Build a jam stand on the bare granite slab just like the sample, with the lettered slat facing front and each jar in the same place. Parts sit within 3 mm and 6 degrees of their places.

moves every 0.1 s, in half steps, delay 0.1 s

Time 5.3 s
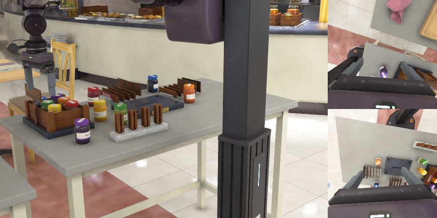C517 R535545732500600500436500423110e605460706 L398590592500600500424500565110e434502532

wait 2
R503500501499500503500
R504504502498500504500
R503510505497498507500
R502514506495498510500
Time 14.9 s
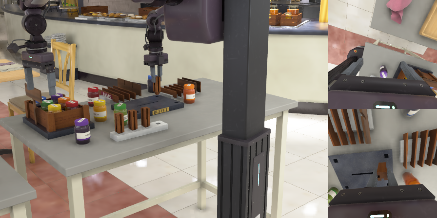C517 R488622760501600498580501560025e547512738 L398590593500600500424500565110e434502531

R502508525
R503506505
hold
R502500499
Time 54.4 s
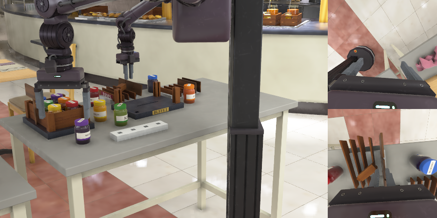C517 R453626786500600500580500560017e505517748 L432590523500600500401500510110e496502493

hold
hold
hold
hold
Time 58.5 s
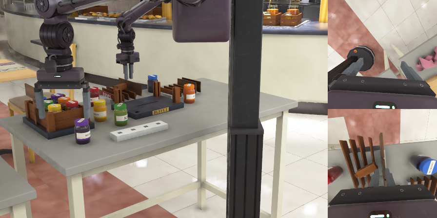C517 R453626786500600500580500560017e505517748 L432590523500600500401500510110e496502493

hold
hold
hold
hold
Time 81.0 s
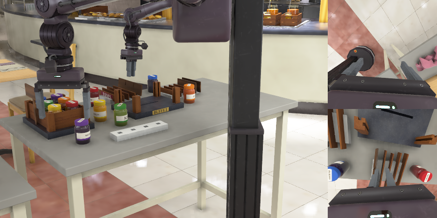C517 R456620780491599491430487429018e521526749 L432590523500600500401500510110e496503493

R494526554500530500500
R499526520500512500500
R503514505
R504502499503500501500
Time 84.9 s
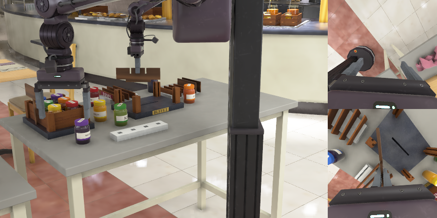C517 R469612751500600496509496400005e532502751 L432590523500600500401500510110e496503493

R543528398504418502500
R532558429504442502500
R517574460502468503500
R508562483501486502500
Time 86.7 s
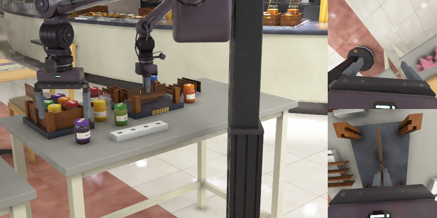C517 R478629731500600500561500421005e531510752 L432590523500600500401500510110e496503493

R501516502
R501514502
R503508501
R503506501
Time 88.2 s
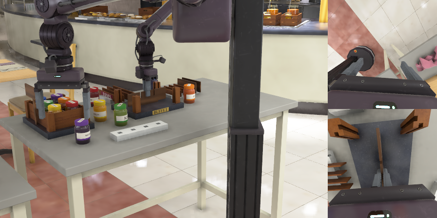C517 R478634731500600500561500421005e530515752 L432590523500600500401500510110e496503493

hold
R502500499
hold
hold
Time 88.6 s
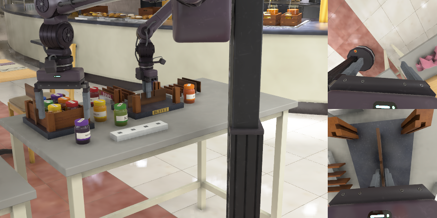C517 R478635731500600500561500421018e530515752 L432590523500600500401500510110e496503493

hold
R500484500
R503466501
R505440504500498500500
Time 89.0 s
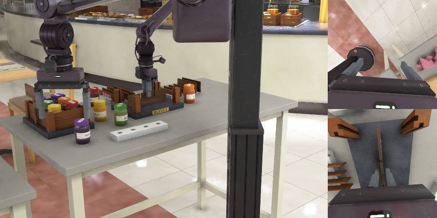C517 R477631731500600500561500421018e530512752 L432590523500600500401500510110e496503493

R510426512500492500500
R529444541500474500500
R548474569500454500500
R565492592500438500500
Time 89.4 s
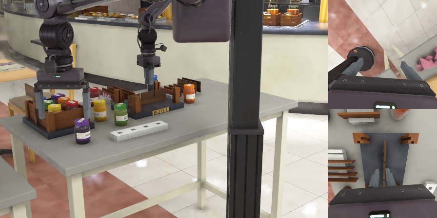C517 R483620740500600501576500434018e533495751 L432590522500600500401500510110e496503493

R572498606498430501500
R573498612500428500500
R574498609500428500500
R573498608500426500500
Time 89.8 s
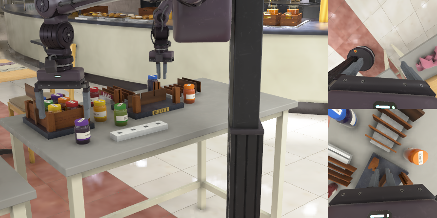C517 R499619764500600500599500483018e533484748 L432590523500600500401500510110e496503493

R573500608501426502500
R574500609501428502500
R573502608500428500500
R566520598502434499500
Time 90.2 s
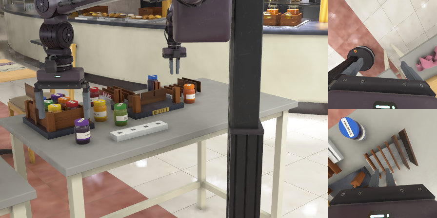C517 R516620792500600500590500544018e530486748 L432590523500600500401500510110e496503493

R557538580503446501500
R537540550501466502500
R518532520500484500500
R504516502
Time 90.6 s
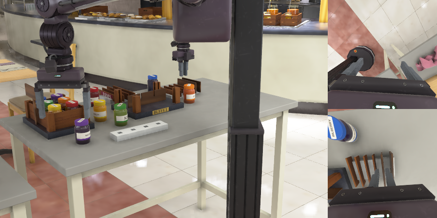C517 R523628801500600499578500563018e530498751 L432590523500600500401500510110e496503493

R501502497
hold
hold
hold
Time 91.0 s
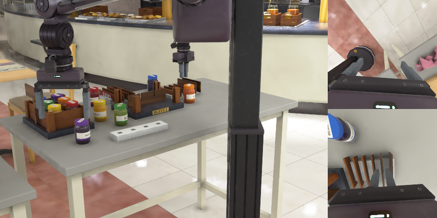C517 R523628801500600500578500563018e530499751 L432590523500600500401500510110e496503493

hold
hold
R502498496
hold
hold
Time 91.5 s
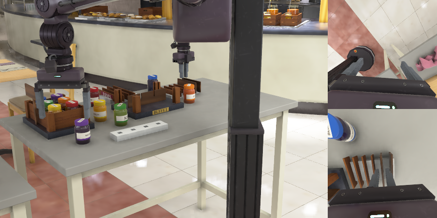C517 R523628801500600500578500563018e530498751 L432590523500600500401500510110e496503493

hold
R501516497
R501534497
R503540498
R502534499501500502482
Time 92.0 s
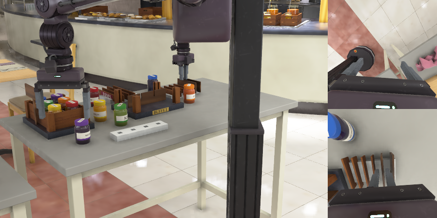C517 R523633801500600500578500563018e531504752 L432590523500600500401500510110e496503493

R503520498
R503506498
hold
hold
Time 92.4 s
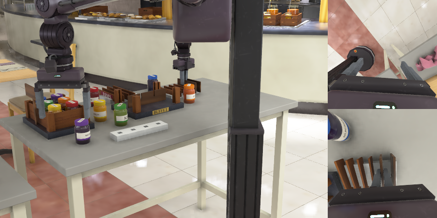C517 R523637801500600500578500563005e532507752 L432590523500600500401500510110e496503493

hold
hold
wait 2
R501486497
R501468497
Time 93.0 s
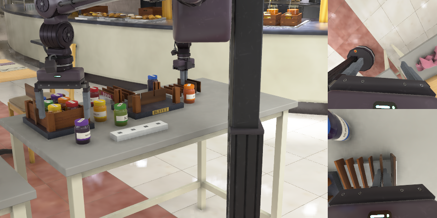C517 R523637801500600500578500563005e532506752 L432590523500600500401500510110e496503493

R502432499
R501402497
R494398487
R483416470499500498500
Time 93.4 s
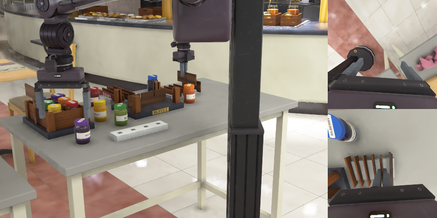C517 R522619800500600501578500563005e529489749 L432590523500600500401500510110e496503493

R458448444
R435480418
R424496402500502500500
R420498395
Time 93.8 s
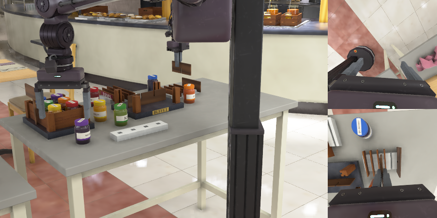C517 R511612786500600500578499563005e526477745 L432590523500600500401500510110e496503493

R418498393
R418498393498502501500
R420498395
R420498395
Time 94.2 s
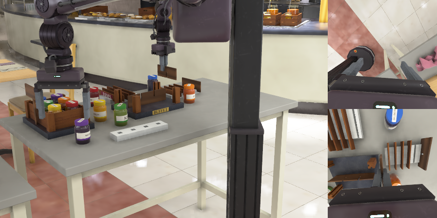C517 R493612763500600500579500562005e525476745 L432590523500600500401500510110e496503493

R418500396
R422500398
R441502424
R462506449500502500500
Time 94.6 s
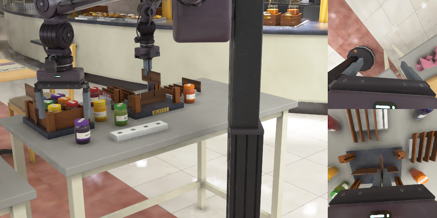C517 R474612739500600500579500562005e523486748 L431590523500600500401500510110e496503493

R471510459e510580520
R473510463e505578516
R481516474
R491524487
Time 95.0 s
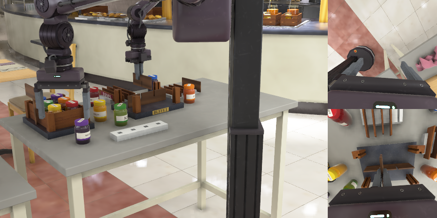C517 R468615731501600500579499561005e523500751 L432590523500600500401500510110e496502493

R495516492
R497504495e489500498
hold
hold
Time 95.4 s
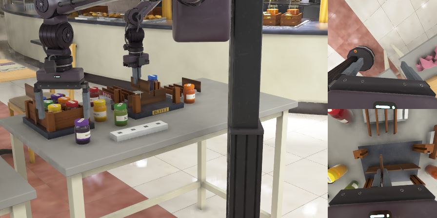C517 R467618730500600500579499561005e520501751 L431591523500600500401500510110e496504493

hold
hold
R504498502
hold
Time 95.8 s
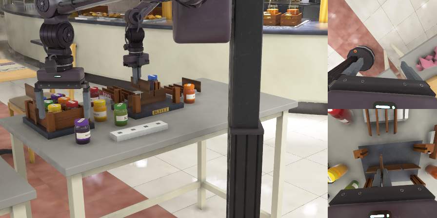C517 R467618730500600500579500561005e520500751 L432590523500600500401500510110e496503493

R504498502
hold
hold
R504506502
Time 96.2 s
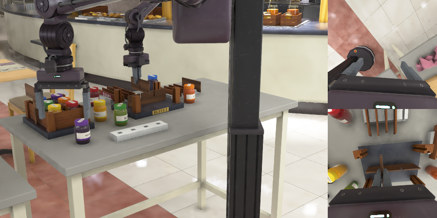C517 R467618730500600500579500561005e520501751 L432590523500600500401500510110e496503493

R504514502
R503512501
R503506501
R504506499
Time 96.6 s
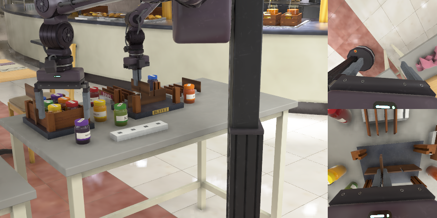C517 R467621731500600500579500561005e518500751 L431590523500600500401500510110e496503493

R504506499
hold
hold
hold
hold
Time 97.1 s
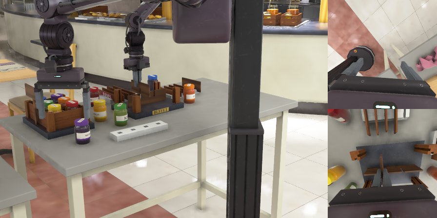C517 R467622731500600500579500561005e517500751 L432590523500600500401500510110e496503493

R503508501
R503518501
R503522501
R503522501
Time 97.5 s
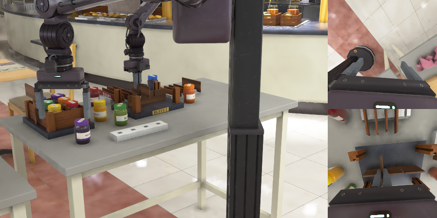C517 R467625731500600500579499561005e514500750 L432590523500600500401500510110e496503493

R502514499
R502508499
R503504501
R503504501
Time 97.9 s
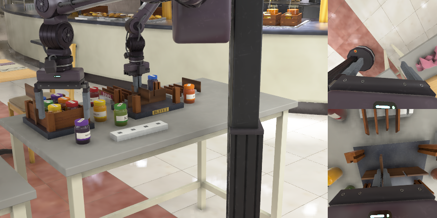C517 R467628731500600500579500561005e511500750 L432590523500600500401500510110e496503493

R503502501
hold
hold
R503508501
R503518501e466496491
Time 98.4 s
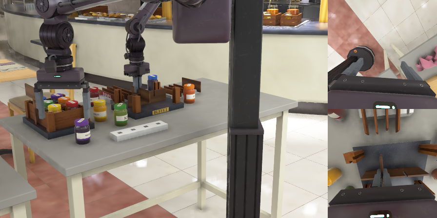C517 R467629731500600500579500561005e510501749 L432590523500600500401500510110e496503493

R503522501e459496488
R503522501e465500490
R503516498e469498489
R503508501500500500513e468490487
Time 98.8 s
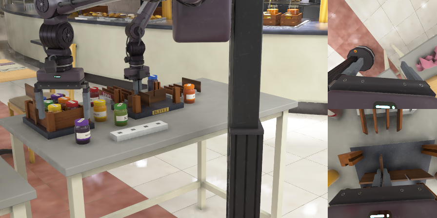C517 R467634731500600500579500561005e503500747 L431590523500600500401500510110e496503493

R503502501e473492489
R503500501
hold
hold
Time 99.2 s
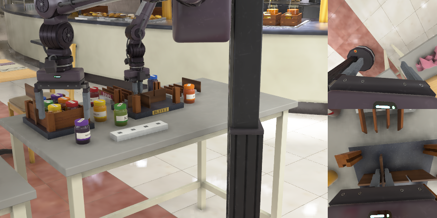C517 R467635731500600500579500561018e500499746 L432590523500600500401500510110e496503493

hold
R503484501
R503466501
R505440504
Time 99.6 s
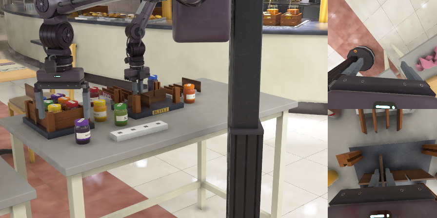C517 R467629731500600500579499561018e503497747 L431590523500600500401500510110e496503493

R513424513e556460509
R533442536e562464507
R556472564e550464501
R575492585500498500500e533456493
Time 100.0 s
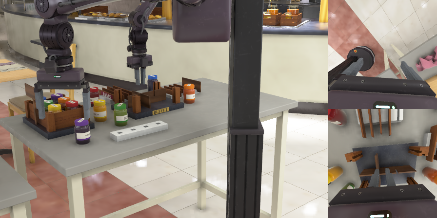C517 R474620739500600500579500561018e516488748 L432590522500600500401500510110e496503493

R583496598e518456488
R585498602e512466490
R585500602e507478493
R587500601500498500500
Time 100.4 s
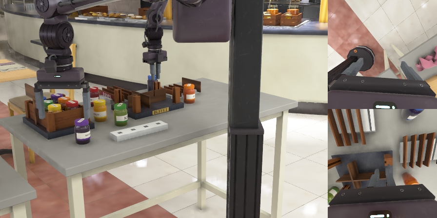C517 R492619761500600500579500562018e519480746 L432590523500600500401500510110e496503493

R587498601
R585498602
R586500599
R586500599
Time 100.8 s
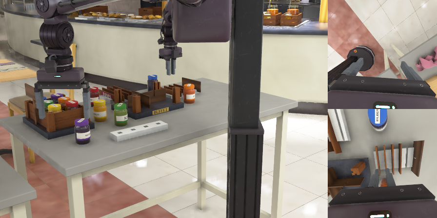C517 R513619786500600500578500562018e522483747 L432590523500600500401500510110e496503493

R583502598500498500500
R577520588
R566538572
R541540545
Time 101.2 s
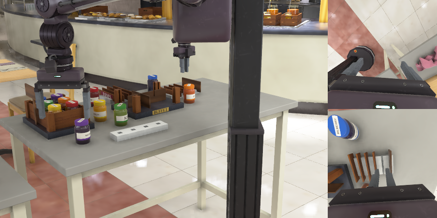C517 R527624803500600499578501563018e527496751 L432590523500600500401500510110e496503493

R518530520
R507516503
hold
R501496497
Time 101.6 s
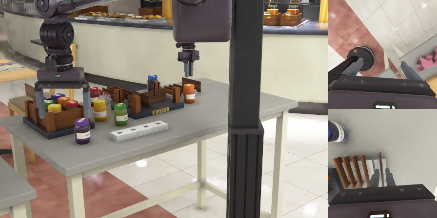C517 R529628806500600499578500563018e529501752 L432590523500600500401500510110e496503493

hold
hold
hold
R501500497
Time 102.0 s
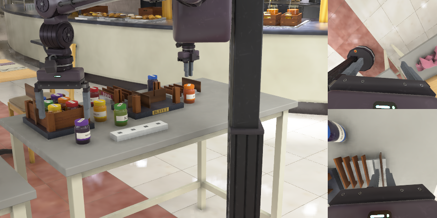C517 R529628806500600499578500563018e529501752 L432590523500600500401500510110e496503493

hold
R499498496
hold
hold
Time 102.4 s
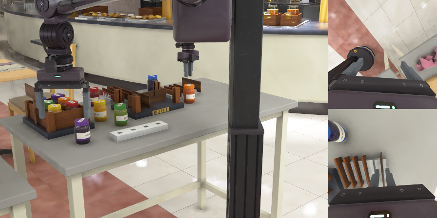C517 R529628806500600499578500563018e529501752 L432590523500600500401500510110e496503493

hold
R503516498
R503534498
R502540496
R502534499502500499482
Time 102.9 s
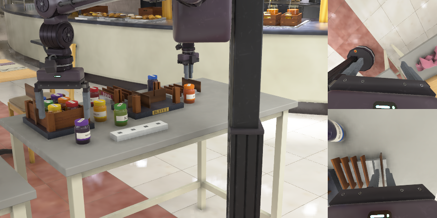C517 R529635806500600499578500563018e531507752 L432590523500600500401500510110e496503493

R502520499
R499506498
R499498498501500502500
hold
